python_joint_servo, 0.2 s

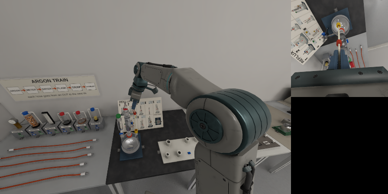R joints -30 15 11 82 10 75 -60, 430 362 413, -5 25 -97, -99 -15 1, 5. Torso joints 517. Base. Camera 10 174 763, 82 23 -53, 27 -96 0
arm.servo_j([-0.532, 0.266, 0.187, 1.438, 0.181, 1.312, -1.046])
arm.gripper.move(0.005)
torso.move(0.517)
base.move(0.000, 0.000, 0.000)

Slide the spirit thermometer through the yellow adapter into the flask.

arm.servo_j([-0.529, 0.268, 0.190, 1.499, 0.183, 1.251, -1.059])
arm.gripper.move(0.000)
